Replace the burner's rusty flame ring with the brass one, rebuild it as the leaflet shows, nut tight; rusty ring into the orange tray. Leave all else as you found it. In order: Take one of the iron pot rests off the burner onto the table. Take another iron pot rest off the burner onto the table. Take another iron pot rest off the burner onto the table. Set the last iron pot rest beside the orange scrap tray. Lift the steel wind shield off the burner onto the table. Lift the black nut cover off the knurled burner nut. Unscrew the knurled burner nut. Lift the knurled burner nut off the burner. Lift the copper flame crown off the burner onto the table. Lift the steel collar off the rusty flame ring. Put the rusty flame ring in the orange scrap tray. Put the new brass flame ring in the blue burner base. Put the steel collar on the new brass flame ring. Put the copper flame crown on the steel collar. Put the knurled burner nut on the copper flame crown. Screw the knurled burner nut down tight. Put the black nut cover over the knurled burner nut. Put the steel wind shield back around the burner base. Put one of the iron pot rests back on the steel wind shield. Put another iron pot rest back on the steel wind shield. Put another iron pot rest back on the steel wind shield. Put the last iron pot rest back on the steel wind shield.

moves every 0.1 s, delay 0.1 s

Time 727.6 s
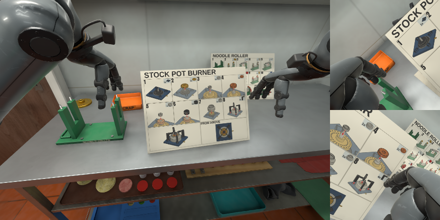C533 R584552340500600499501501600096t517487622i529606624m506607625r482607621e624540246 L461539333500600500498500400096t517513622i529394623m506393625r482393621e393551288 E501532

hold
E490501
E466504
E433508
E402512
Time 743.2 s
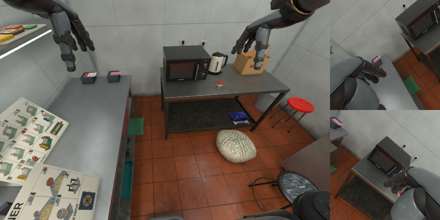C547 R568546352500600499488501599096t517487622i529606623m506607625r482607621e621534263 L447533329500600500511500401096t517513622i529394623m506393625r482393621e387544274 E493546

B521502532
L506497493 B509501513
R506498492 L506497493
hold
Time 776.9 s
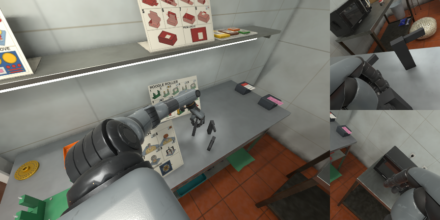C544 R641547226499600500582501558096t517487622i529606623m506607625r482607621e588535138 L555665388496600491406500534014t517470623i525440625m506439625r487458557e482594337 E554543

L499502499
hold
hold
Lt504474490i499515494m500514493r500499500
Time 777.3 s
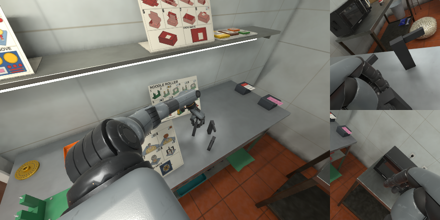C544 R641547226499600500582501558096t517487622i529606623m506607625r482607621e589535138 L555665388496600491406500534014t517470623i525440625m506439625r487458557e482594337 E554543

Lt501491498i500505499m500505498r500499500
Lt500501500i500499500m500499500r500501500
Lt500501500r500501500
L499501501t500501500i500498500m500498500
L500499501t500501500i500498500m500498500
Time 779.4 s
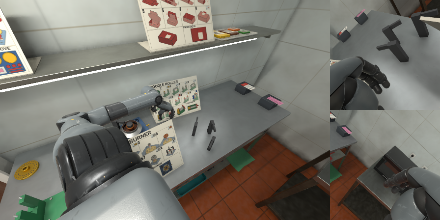C544 R641547226499600500582501558096t517487622i529606623m506607625r482607621e589535138 L497649390495600499408494461048t517485623i526421625m506421625r487460566e419586316 E554543

L449500501502481502500
L450500501503481502500
L449500501503481502500
L448500501503481502500
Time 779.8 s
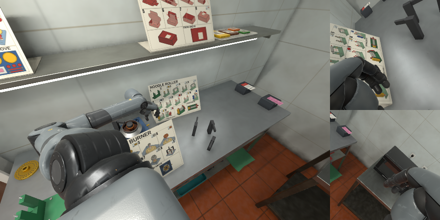C544 R641547226499600500582501558096t517487622i529606623m506607625r482607621e589535138 L472649391492600501426495433048t517485623i526421625m506421625r487460566e410585303 E554543

L449500501503481502500
L449500501503481502500
L450500501503481502500
L449500501503481502500
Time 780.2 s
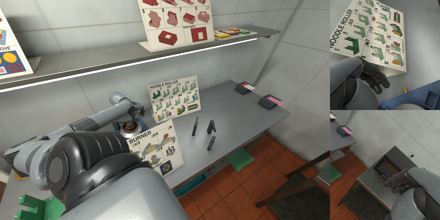C544 R641547226499600500582501558096t517487622i529606623m506607625r482607621e589535138 L452649392490599502446496416048t517485623i526421625m506421625r487460566e406586290 E554543

L449500501503481502500
L449500501502481502500
L451500501502482502500
L454500501503483502500
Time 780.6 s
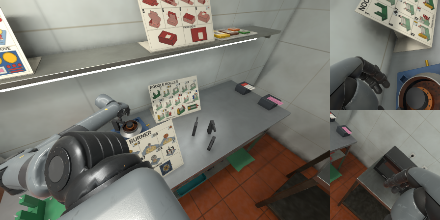C544 R641547226499600500582501558096t517487622i529606623m506607625r482607621e589535138 L429649392487599502472499404048t517485623i526421625m506421625r487460566e406588282 E554543

L465500501502487502500
L477500501501491501500
L488500501
L497500500
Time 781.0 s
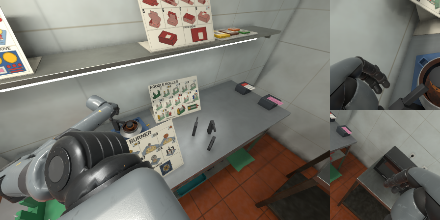C544 R641547226499600500582501558096t517487622i529606623m506607625r482607621e589535138 L418649393486599502487500401048t517485623i526421625m506421625r487460566e406590280 E554543

L500500500500500501500
hold
hold
L501505500t500497500i500503500m500503500
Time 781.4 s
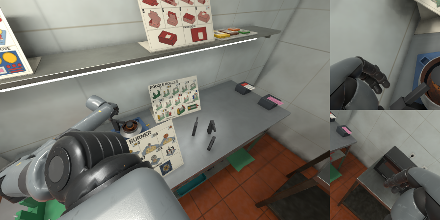C544 R641547226499600500582501558096t517487622i529606623m506607625r482607621e589535138 L418649393485599502487500401048t517485623i526421625m506421625r487460566e406590280 E554543

L500511500t500495500i500505500m500505500
L499517500m500505500
L498521501t500496500i499505500m500505500
L497521501t500496500i499506500m500505500
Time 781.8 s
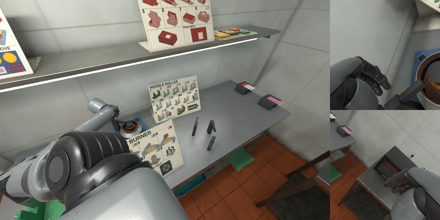C544 R641547226499600500582501558096t517487622i529606623m506607625r482607621e589535138 L417656393485599502487500401038t517481623i526426625m506427625r487460566e408593281 E554543

L497518500m500505500
L498513500t500496500i499506500m500505500
L499508500t500496500i499506500m500505500
L500503500t500496500i499506500m500505500
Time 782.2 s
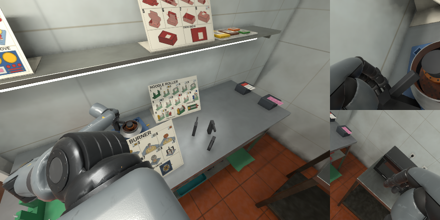C544 R641547226499600500582501558096t517487622i529606623m506607625r482607621e589535138 L417662393485599502487500401027t517477623i525434625m506433625r487460566e410595281 E554543

Lt500496500i499506500m500506500
Lt500496500i499506500m500506500
Lt500496500i500501500m500506500
Lt500498500m500506500
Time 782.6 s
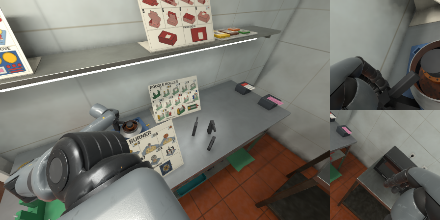C544 R641547226499600500582501558096t517487622i529606623m506607625r482607621e589535138 L417662393485599502487500401018t517473624i525439625m506439625r487460566e410595281 E554543

Lt501493498i500505498m500503498
Lt502480494i499513496m500509495r500500498
Lt504467487i498518493m500515491r500500497
L500498500t504465485i498518493m500516491
L500490500i498519492m500517491r500500497
L500480500r500500497
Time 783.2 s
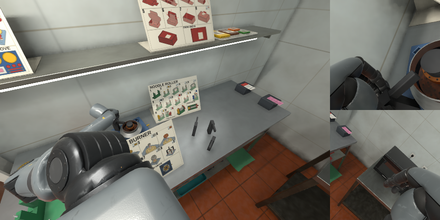C544 R641547226499600500582501558096t517487622i529606623m506607625r482607621e589535138 L417662393485599502487500401014t517471623i525441625m506440624r487460564e409595281 E554543

L498474498500502500500
L494474496500505500500r500500497
L487485494500511500500e489481496
L481498492499516500500e492485496
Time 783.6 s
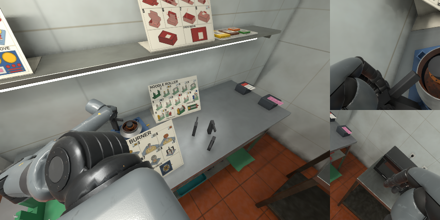C544 R641547226499600500582501558096t517487622i529606623m506607625r482607621e589535138 L413653392485599503478500402014t517471623i525441625m506440624r487459560e405588279 E554543

L477503491499518500500r500499498e494489497
L477504491500518500500e496493498
L477504490500518500500e498497500
L477503490500518500500r500499498e501501503
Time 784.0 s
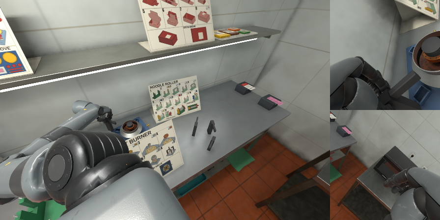C544 R641547226499600500582501558096t517487622i529606623m506607625r482607621e589535138 L405655388486599507455500410014t517471623i525440625m506440624r487459558e404585278 E554543

L477503490500518500500e501501507
L478504490499518500500
L481507492499516500500
L484511494500514500500
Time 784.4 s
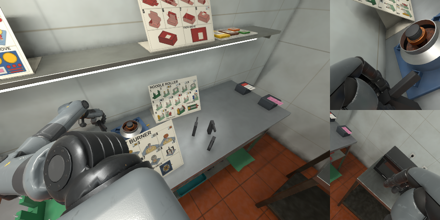C544 R641547226499600500582501558096t517487622i529606623m506607625r482607621e589535138 L394658384489599510431500427014t517471623i525441625m506440624r486458556e404586282 E554543

L490515496500508500500
L496518497500503500500
L500515499
L500510499
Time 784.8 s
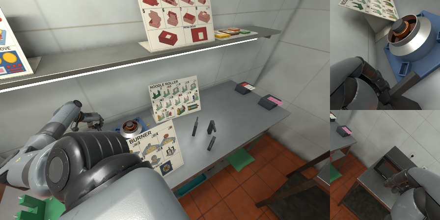C544 R641547226499600500582501558096t517487622i529606623m506607625r482607621e589535138 L391665383490599511426501433014t517471623i525441625m506440624r486458556e407589286 E554543

L500504499
hold
hold
hold
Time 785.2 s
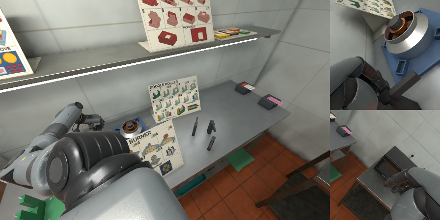C544 R641547226499600500582501558096t517487622i529606623m506607625r482607621e588535138 L391667384490599512426500433014t516470623i525440625m506440624r486458556e407590287 E554543

Lt503474490i499515494m500513494
Lt501491498i500505499m500505499
Lt500501500i500499500m500499500
Lt500501500i500499500m500499500
Lt500501500i500498500m500498500
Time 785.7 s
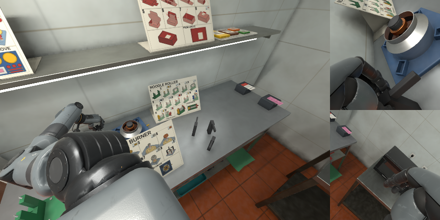C544 R641547226499600500582501558096t517487622i529606623m506607625r482607621e588535138 L391667383490599512426500433018t516473623i525439625m506439625r486458556e407590287 E554543

L499498500t500501500i500498500m500498500
L500490500t500505500i501493500m500494500r500501502
L501480500t501510500i501487499m500488499r500501505
L501471500t501514500i502484500m500484500r500500506
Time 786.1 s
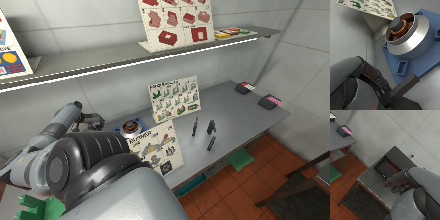C544 R641547226499600500582501558096t517487622i529606623m506607625r482607621e589535138 L391662383490599511426500433028t516477623i525432625m506433625r487459558e406588285 E554543

L505467500500501500500t500516500i502483500m500482500r500501506
L516475501499505499500t500517500i502483500m500482500r500501505
L528486503498509498500t500518500i502483500m500482500r500501504e496491503
L539495505496512498500t500518500i502483500m500482500
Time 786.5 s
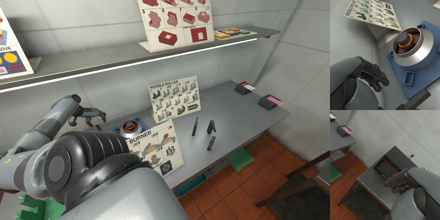C544 R641547226499600500582501558096t517487622i529606623m506607625r482607621e589535139 L398651384492599511421500439070t517497624i527411625m506411625r487460565e403583284 E554543

L547501506496514497500t500516498i501486499m500482500r500500502
L551503506496516497500i501491499
L550502506496516497500i501494499
L550502505496516497500
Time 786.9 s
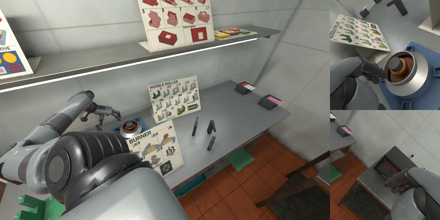C544 R641547226499600500582501558096t517487622i529606623m506607625r482607621e589535138 L422652386498600505408500461096t517512622i529395624m506393625r487460567e405584290 E554543

L550503505497515497500
L545506505497514497500
L537509504497513497500
L523513503
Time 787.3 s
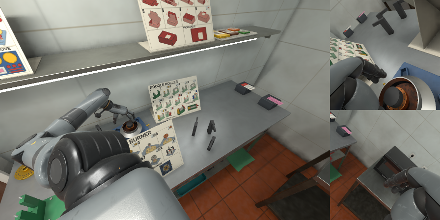C544 R641547226499600500582501558096t517487622i529606623m506607625r482607621e589535138 L439655387502600501402503479096t517513622i529396624m506393625r487460567e409587299 E554543

L509515501499502500500e505503507
L502509500
hold
hold
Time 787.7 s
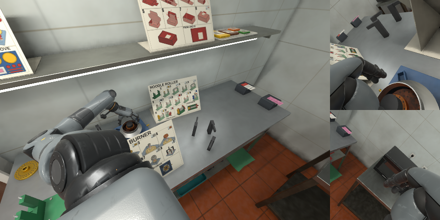C544 R641547226499600500582501558096t517487622i529606623m506607625r482607621e589535138 L442659388502600500402502481096t517513622i529396624m506393625r487460567e411588301 E554543

hold
L500500500
hold
hold
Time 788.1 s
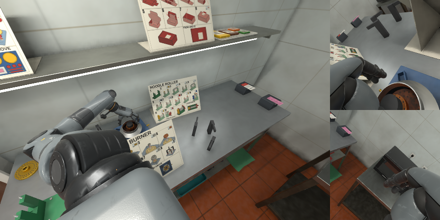C544 R641547226499600500582501558096t517487622i529606623m506607625r482607621e589535138 L442659388502600500402502481096t517513622i529396624m506393625r487460567e411588301 E554543

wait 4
Li500498499
Lt500505499i501493497m500498499r500500502
Lt500513494i502484491m500490494r500496520
Lt500519490i502479488m500484490r498466545
Lt500518487i502480486m500483487r494429542
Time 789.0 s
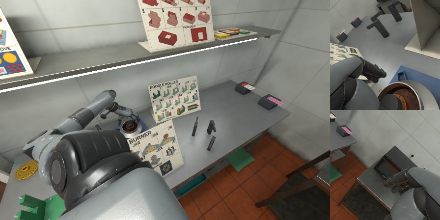C544 R641547226499600500582501558096t517487622i529606623m506607625r482607621e589535138 L442659388502600500402502481096t516521619i530389621m506388622r487459578e411588301 E554543

Lt501512490i502485487m500488490r493414517
Lt500507493m500490491
Lm500494495
Lr499492494
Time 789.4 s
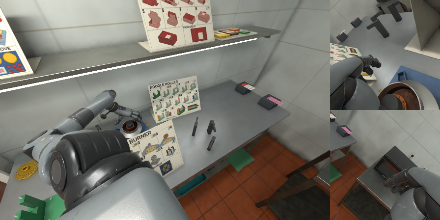C544 R641547226499600500582501558096t517487622i529606623m506607625r482607621e589535138 L442659388502600500402502481096t517536607i532371608m506371609r480374607e411588301 E554543

L500502500t500496503i499505504m500504504r500505504
L499507500500500499500r501505504
L498513500t500495503i499505504
L498518500t500496504i499505504m500505504r500504504
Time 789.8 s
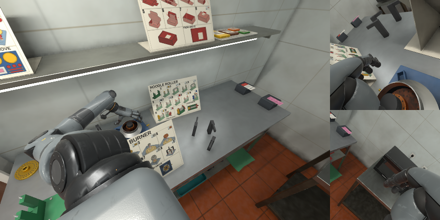C544 R641547226499600500582501558096t517487622i529606623m506607625r482607621e589535138 L442661388503600500402503481096t517534609i531375610m506373611r480375609e412589302 E554543

L499520500t500496505i499504504m500505504r500504504
L500516500501500500500t500496505i499504504m500505504r500504504
L500510500t500496504i499505504m500505504r501506504
Lt500496502i499507504m500505503r501506504
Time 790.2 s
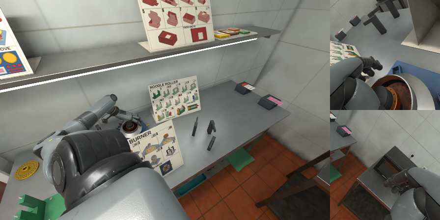C544 R641547226499600500582501558096t517487622i529606623m506607625r482607621e589535138 L441669388503600501402504481096t517528615i531380615m506379616r481380613e415592303 E554543

Li499507504m500505503r501506504
Lt500497501i499506504m500505504r501505503
Li500504503m500504503r501506503
L500500500t500497501i499505503m500505503r501506503
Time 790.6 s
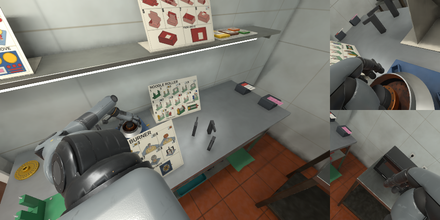C544 R641547226499600500582501558096t517487622i529606623m506607625r482607621e589535138 L441669388503600501402503481096t517524617i530387620m506384620r481386617e415592303 E554543

Lt500496501i499507503m500506503
Li499507503m500505503r500504502
Lt500497501m500505502r500504501
Lt500496503i500499500m500505502r500504501
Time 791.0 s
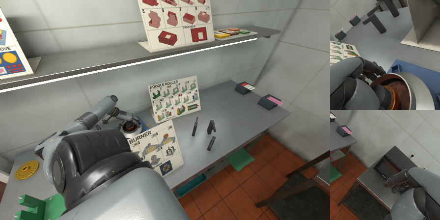C544 R641547226499600500582501558096t517487622i529606623m506607625r482607621e589535138 L442669388503600501402504481096t517520618i529393623m506390623r482392620e415592303 E554543

Lm500501500r500505501
Lt500495503r501506500
Lt500492503
Lr500499500
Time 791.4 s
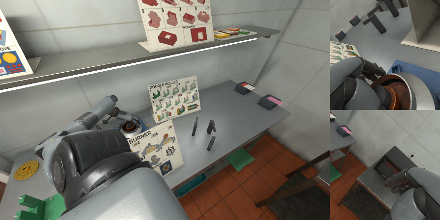C544 R641547226499600500582501558096t517487622i529606623m506607625r482607621e589535138 L442669388503600501402504481096t517516621i529391622m506390623r482398621e415593303 E554543

Lt499494502r500499500
Lt499492503i499507503m500503501r500501501
Lt500480504i499514504m500508501r500505501
Lt501467504i499521505m500512501r500507501
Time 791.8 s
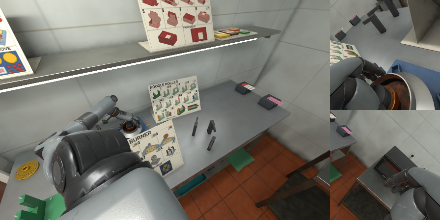C544 R641547226499600500582501558096t517487622i529606623m506607625r482607621e589535138 L441669388503600501402503481096t517511622i529394623m506392623r482398621e415592303 E554543

Lt501466504i499520505m500512502
Li499519505r500505501
Lr500503501
Li499519505
Lr500505501
L500500500i499519505r500507501
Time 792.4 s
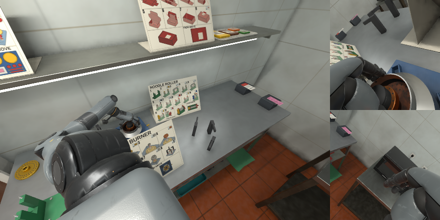C544 R641547226499600500582501558096t517487622i529606623m506607625r482607621e589535138 L441668388504600501402504481096t517511623i529393623m506392624r482398621e415592303 E554543

L500495500
L500489500
L500481500m500511501r500505501
L500474500
L500466499
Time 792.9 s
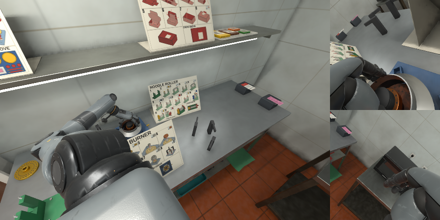C544 R641547226499600500582501558096t517487622i529606623m506607625r482607621e589535138 L441663387503600501402503481096t517511622i529394623m506392624r482398621e412590301 E554543

L501461499e488483495
L501460499e488481496
L503462500
L509468501500501500500
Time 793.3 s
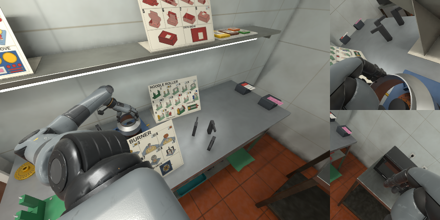C544 R641547226499600500582501558096t517487622i529606623m506607625r482607621e589535138 L441647388503600501402503481096t517511622i529394623m506392624r482398621e407583299 E554543

L518476503500502500500
L530488505500504500500
L540496506500506500500
L544499506500506499500
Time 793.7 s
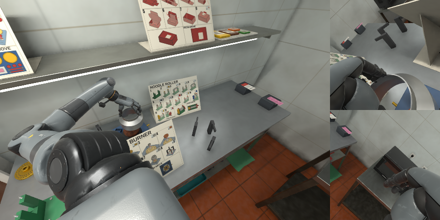C544 R641547226499600500582501558096t517487622i529606623m506607625r482607621e589535138 L454639389503600501401503487096t517511622i529394623m506392624r482398621e409581304 E554543

L543499506500505499500
L542498506500505500500e511499520
L542498506500506500500t503467504i499518504r500505501e513499522
L542498506501506499500e515501521
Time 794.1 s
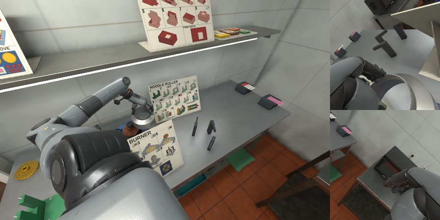C544 R641547226499600500582501558096t517487622i529606623m506607625r482607621e589535138 L471639392503600500400503494096t517511622i529394623m506392624r482398621e414582312 E554543

L543498506501505499500
L543498506500505500500
L542499505500506500500
L542498506501506500500i499516504r500504501
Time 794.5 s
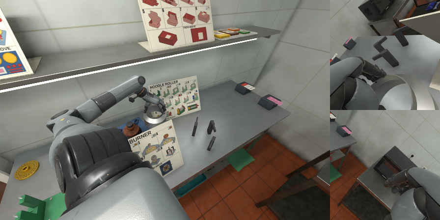C544 R641547226499600500582501558096t517487622i529606623m506607625r482607621e589535138 L490639394503600500400503503096t517512622i529395624m506393624r483399621e423583322 E554543

L542498506501505499500
L541499505500505499500
L537503505500505500500
L530508504501505500500
